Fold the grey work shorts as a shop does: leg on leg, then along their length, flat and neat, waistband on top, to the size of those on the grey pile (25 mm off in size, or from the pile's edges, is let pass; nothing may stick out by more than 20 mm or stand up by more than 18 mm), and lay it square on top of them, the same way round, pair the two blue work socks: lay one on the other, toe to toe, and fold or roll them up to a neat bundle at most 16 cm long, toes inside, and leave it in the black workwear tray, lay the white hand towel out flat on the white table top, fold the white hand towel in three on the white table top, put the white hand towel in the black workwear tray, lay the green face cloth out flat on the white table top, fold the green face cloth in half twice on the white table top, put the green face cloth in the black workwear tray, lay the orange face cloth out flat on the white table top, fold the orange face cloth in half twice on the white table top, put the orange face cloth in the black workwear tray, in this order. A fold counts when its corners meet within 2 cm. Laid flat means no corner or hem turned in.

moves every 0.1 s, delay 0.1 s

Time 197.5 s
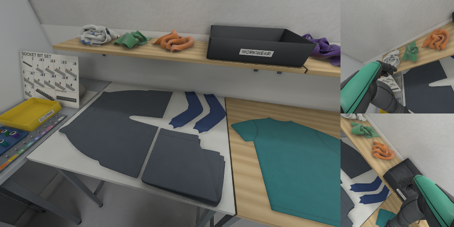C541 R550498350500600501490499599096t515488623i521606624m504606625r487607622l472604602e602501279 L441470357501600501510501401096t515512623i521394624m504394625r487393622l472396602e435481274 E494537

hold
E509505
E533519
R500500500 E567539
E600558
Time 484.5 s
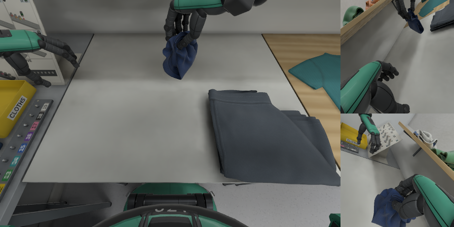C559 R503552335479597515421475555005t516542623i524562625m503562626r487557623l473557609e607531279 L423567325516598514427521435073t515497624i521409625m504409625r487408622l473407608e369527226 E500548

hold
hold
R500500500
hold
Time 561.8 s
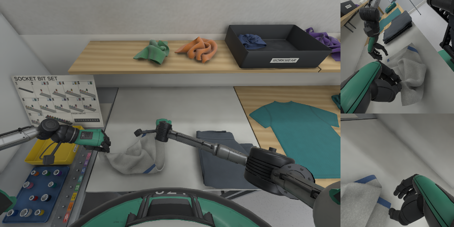C551 R485662347499600501492499600031t515524624i521570625m504570625r488571622l472572609e559592280 L422648318506600501402506480000t517449620i521438627m505454621r487451622l473449609e373553251 E500552

R496504499 L492513501500501501500
L498504500
hold
R500499500
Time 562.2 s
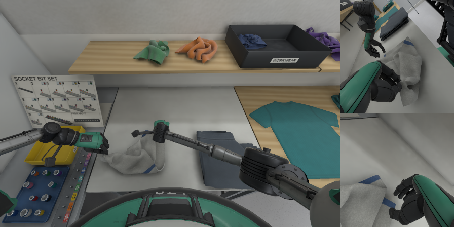C551 R483664347500600500493500600030t515524624i521570625m504570625r488570622l472572609e557592280 L419654318505600501402505482000t517449620i521438627m505454621r487451622l473449609e375557253 E500552

hold
hold
hold
L499500501
R500500501
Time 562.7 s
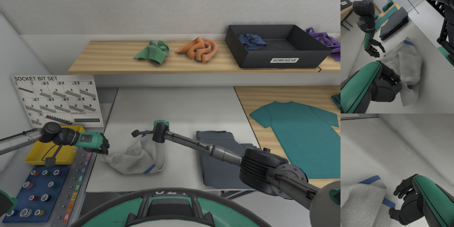C551 R482663347500600500493500600030t515524624i521570625m504570625r488570622l472572609e556592280 L419654318505600501402505482000t517449620i521438627m505454621r487451622l473449609e375557253 E500552

hold
hold
hold
R500503499i500499500m500499500l500499500 L499508500
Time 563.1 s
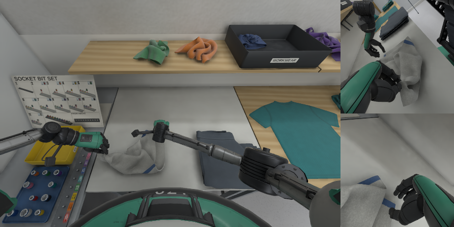C551 R482663347499600500493500600030t515524624i521570625m504570625r488570622l472572609e556592280 L418654318505600501402505482000t517449620i521438627m505454621r487451622l473449609e375557253 E500552

R500507499i501500500m499500500r500499500 L498516499
R500509499500499500500t501504500i500498500m500499500 L497519499
R501509499t500501500i500499500 L497518500t503476485
R501508499t500503500i500498500m500498500 L498512500t501485491i499523491m500497501r500497500l499497500
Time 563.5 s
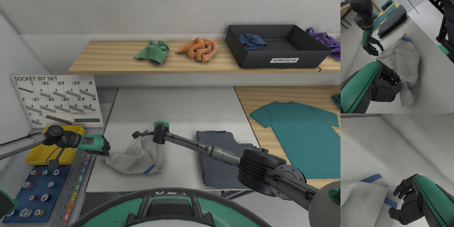C551 R482667347500600500492500600028t515526624i521569625m504569625r488569622l472572609e555593280 L417660318505600501402505482000t517449620i521438627m505454621r487451622l473449609e376560254 E500552

R500506500t500499500i501500500m500499500e498498502 L499506499t499500500i500513496m500493504r500494500l500495500
R500505500i500501500 L499502500500500500500t498518504i500501498m500490503r501491500l501491500
R500504500i500501500 L499502500t498525504i500495498m500486503r501488500l500485500
R500504499t500499500 Lt498527503i500494497
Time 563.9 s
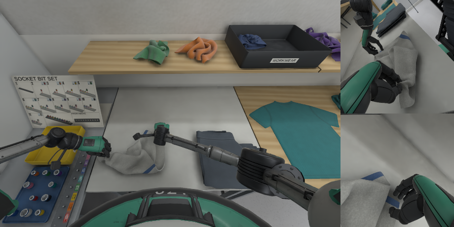C551 R483669347500600500492500600027t515526624i521568625m504568625r488569622l472572609e554592280 L417663318505600501402505482000t516457622i521439626m505447623r488444622l473442609e378563254 E500552

R500501499 Lt499515501i500493499m499485502r500491500l499491500
Lt500503500i500498500
Lt500497500m499495501
L500500500i500501501
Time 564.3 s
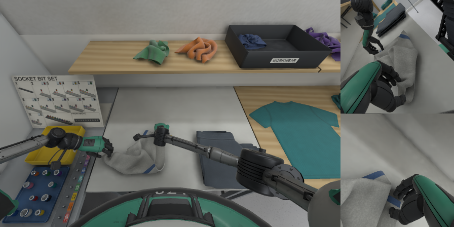C551 R482670346500600500492500600028t515525624i521569625m504568625r488569622l472572609e554593280 L417664318505600501402505482029t515476624i521432625m504431625r488434622l472431609e378563254 E500552

Lt500498500i500501500m500502500
Li500501500
R500501500
R500503500
R500503500
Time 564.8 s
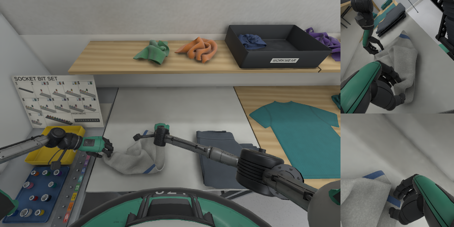C551 R483670346500600500492500600028t515525624i521569625m504568625r488569622l472572609e554593280 L417664318505600501402505482025t515473624i521433625m504433625r488433622l472431609e378563254 E500552

R500503500
R500504500
R501504500
hold
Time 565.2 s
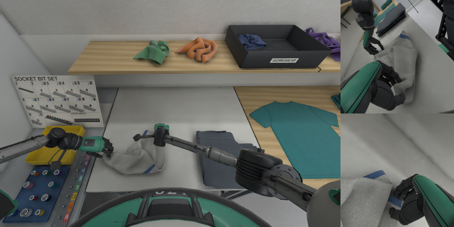C551 R482671347499600500492500600028t514525624i521569625m504568625r488569622l472572609e553593280 L417664318505600501402505482025t515473624i521433625m504433625r488433622l472431609e378563255 E500552

hold
Rt502500501
hold
Rt502500501
hold
Rt501502500i500497500m500498500r500498500l500497500
Rt501505499i500498500m500499500r500494500l500493500
R501503500t501503500i500498500m500498500r500497500l500498500
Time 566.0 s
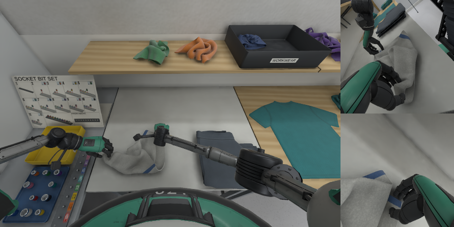C551 R482671347499600500492500600027t514526625i521567625m504567625r488568622l472570609e553593280 L417664318505600501402505482025t515473624i521433625m504433625r488433622l472431609e378563255 E500552

Rt501506499i500498500r500495500l501495500
R501503500t502517496i500491498m500496499
Rt503528490i499486495m500493497r500496500l500495500
R501503500t504530487i499484494m500491497r500497500
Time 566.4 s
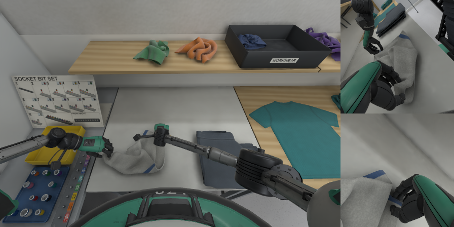C551 R482671346499600500492500600012t515536623i521561624m504564625r488562622l473564609e553593280 L417664318505600501402505482025t515473624i521433625m504433625r488433622l472431609e378563255 E500552

Rt503521490i499488495m500492497r500497500l500497500
R500502500t502517492i500489497m500495499
Rt502516493r500498500l500498500
R501503500t502513494i500490497r500498500l500498500
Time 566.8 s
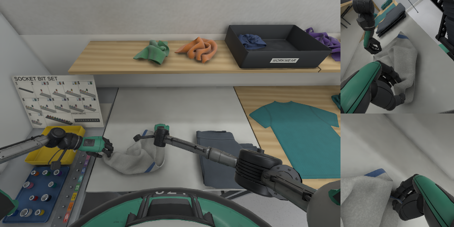C551 R482672347499600500492500600001t516543620i521559624m504560624r488559622l472561609e553593279 L417664318505600501402505482025t515473624i521433625m504433625r488433622l472431609e378563255 E500552

Rt501510496i499491497m501496499r500497500l500497500
Rt501506498i499494498
Rt500503500i500495500m500498500
Rt501505499i500494499m500497500
Rt502513495i500490497m500495498
Rt502518492i499488495m500493497r500499500l500499500
R501503499t503522489i499485494m500492497
Rt503525487i499483493m501491496
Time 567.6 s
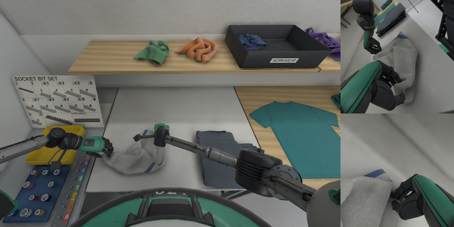C551 R482672347499600500492500600001t516543621i520558624m504559624r488555622l472557609e553593280 L417664318505600501402505482025t515473624i521433625m504433625r488433622l472431609e378563255 E500552

Rt504527485i500482492m501491496r500499500l500499500
Rt504528485i500481492m501490496
Ri499481492r500499500l500499500
Rr500499500l500499500
R500504499t503528484i495481492m500489495r500498500l500498500
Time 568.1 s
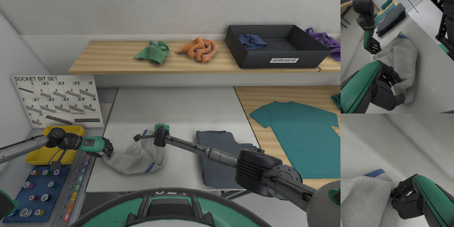C551 R482672347499600500492500600000t517544621i525557625m504558625r488554622l472556609e553593280 L417664318505600501402505482025t515473624i521433625m504433625r488433622l472431609e378563255 E500552

hold
Ri497480492
hold
Rm502490496r500499500
Rt504529484i499480491
R503503500l500499500 L500499500t500501500i500499500m500499500r500498500l500498500
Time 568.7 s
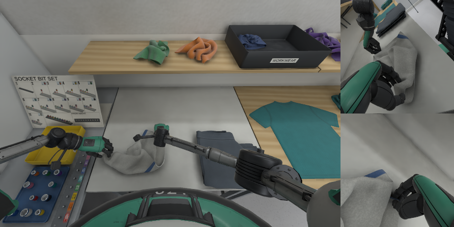C551 R482671347499600500492499600000t515544621i521557625m503557625r488552622l472554609e553593279 L417664318505600501402505482025t515473624i521433625m504433625r488433622l472431609e378563255 E500552

R509500504499501499500m501490495 L498493501500499499500
R516495508499502499500i501479491 L497487501500497499500t500503500i500497500m500497500r500497500l500497500
R518492511500502499500 L496484501500497499500i500498500
R517489511500502499500 L497484501500497499500i500498500r500498500
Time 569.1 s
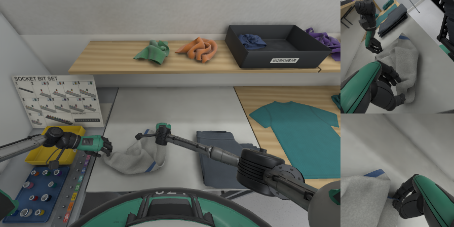C551 R486671348500600500493500600000t515544621i518558625m504557625r488552622l472553609e556592280 L416661318506600501402506480027t515474624i521432625m504432625r488431622l472429609e377561253 E500552

R517489510500502500500m501489495 L496484501500497499500t500502500i500498500m500498500l501498500
R516489510500502500500 L496485501500497499500t500503500i500497500m500498500r500498500l501498500
R517490510500503499500r500499500 L496485501500497499500r500498500l500498500
R516489510t505529483 L496485501500497498500m500498500l500498500
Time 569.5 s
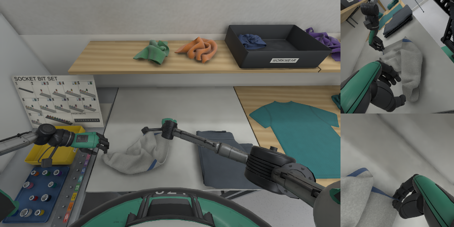C551 R493666353500600500496500600000t515544622i519558625m504556625r488552622l472553609e561591281 L414654319507600502403508476033t515477624i521429625m504429625r488429622l473426609e374556251 E500552

R513484508500501501500 L497486502501496498500
R510479505501501502500 L497488502501496499500i500499500r500499500
R508477504501500502500e517494503 L498488502500496499500
R508477503501500502500e517493503 L497488502500495499500t500501500r500499500l500499500
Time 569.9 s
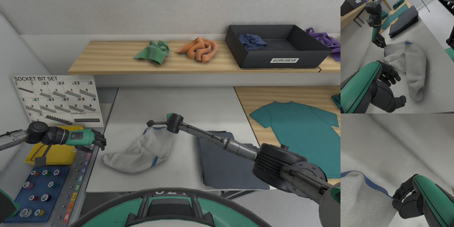C551 R499659356499600501499499600000t515544622i519558625m504556625r488551622l472553609e567590281 L413648319509600503405510470036t515479624i521427625m504427625r488427622l473425609e372552249 E500552

R508477503501500502500 L498489502500495498500
R508477504501500502500 L498489502501495498500i500499500m500499500r500499500
R508477504501500503500 L498489502501495499500t501501500
R508477504501500503500 L497488502500496499500l500499500
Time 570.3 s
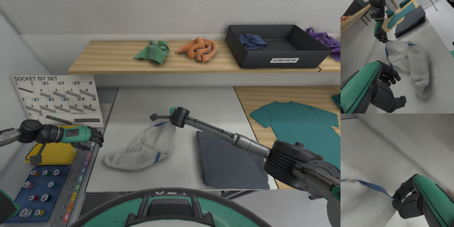C551 R502649357496600502499498600000t515544622i519558625m504556625r488551622l472553609e573587282 L412643321511599505408512463038t514479624i521427625m504427625r488426622l473424609e371548247 E500552

R509478503501500502500 L497488502500496499500t500501500
R508477503502500502500 L498489502501496499500t500501500
R504476500502500503500 L498489502501495498500
R500474498502499503500e511493501 L498488503501495498500
